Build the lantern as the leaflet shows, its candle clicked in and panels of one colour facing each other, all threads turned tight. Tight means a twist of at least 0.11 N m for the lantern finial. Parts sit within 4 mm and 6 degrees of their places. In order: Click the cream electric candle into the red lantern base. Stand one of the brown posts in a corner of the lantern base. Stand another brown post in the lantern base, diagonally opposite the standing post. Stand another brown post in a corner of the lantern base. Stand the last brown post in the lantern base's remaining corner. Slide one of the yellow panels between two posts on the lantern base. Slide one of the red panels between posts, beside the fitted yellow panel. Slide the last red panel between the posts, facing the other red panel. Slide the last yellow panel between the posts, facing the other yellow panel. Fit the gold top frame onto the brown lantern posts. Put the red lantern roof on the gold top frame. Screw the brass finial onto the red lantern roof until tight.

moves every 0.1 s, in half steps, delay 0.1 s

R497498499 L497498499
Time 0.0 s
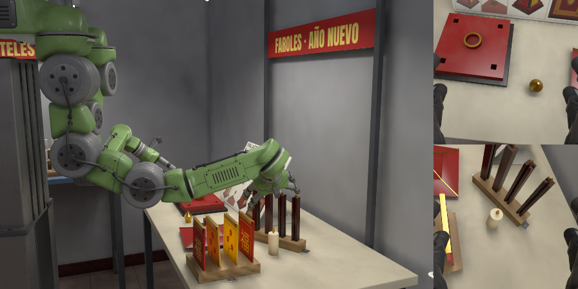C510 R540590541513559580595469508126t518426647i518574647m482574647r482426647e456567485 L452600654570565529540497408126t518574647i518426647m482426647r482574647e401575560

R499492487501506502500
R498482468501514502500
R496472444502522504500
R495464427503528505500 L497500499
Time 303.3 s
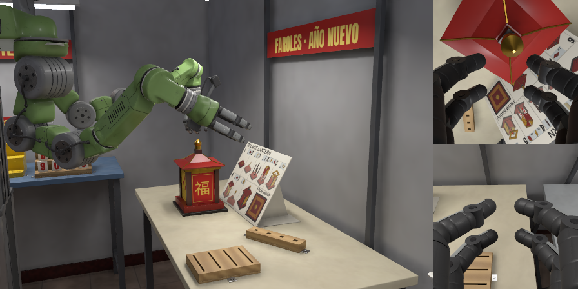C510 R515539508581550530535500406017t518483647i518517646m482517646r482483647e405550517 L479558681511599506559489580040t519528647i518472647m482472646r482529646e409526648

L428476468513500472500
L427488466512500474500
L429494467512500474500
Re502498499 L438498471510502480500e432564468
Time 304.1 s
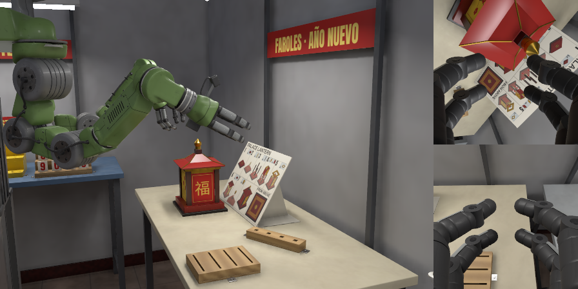C510 R515539508581550530535500406017t518483647i518517646m482517646r482483647e405550517 L456552671542588521550458575040t519528647i518472647m482472646r482529646e378548633

hold
hold
hold
hold
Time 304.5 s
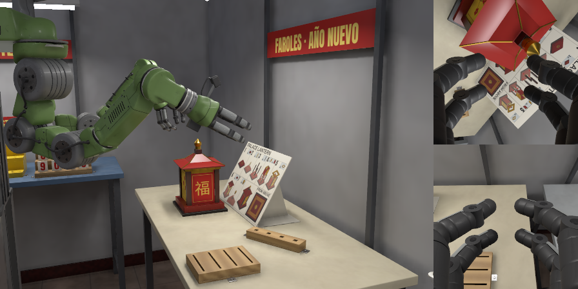C510 R515539508581550530535500406017t518483647i518517646m482517646r482483647e405550517 L457552671542589521551458576040t519528647i518472647m482472646r482529646e378548633

hold
hold
hold
hold
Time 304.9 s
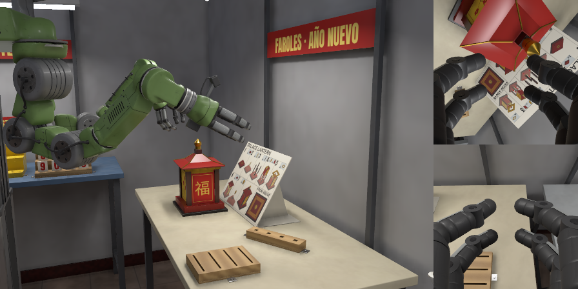C510 R515539508581550530535500406017t518483647i518517646m482517646r482483647e405550517 L457552671542589521551458576040t519528647i518472647m482472646r482529646e378548633

hold
hold
hold
hold
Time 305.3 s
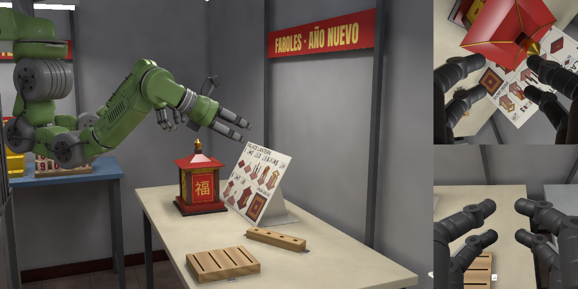C510 R515539508581550530535500406017t518483647i518517646m482517646r482483647e405550517 L457552671542589521551458576040t519528647i518472647m482472646r482529646e378548633

done
